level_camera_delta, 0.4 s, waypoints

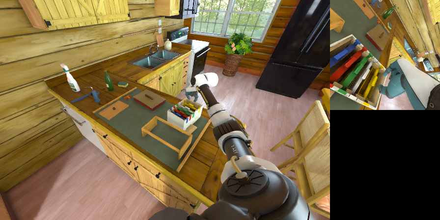R 184 515 711, 19 96 18, -72 1 69, 16, tips 15 25 124, 16 68 125, 6 43 73, -10 40 65, -21 39 59. Base. Head -36 40. Camera 1518, 0 65 76, 100 0 0

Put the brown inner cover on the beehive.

R501499499499500499502t500499501i500501500m500500501r500500501l500500501 B521514486 E500500
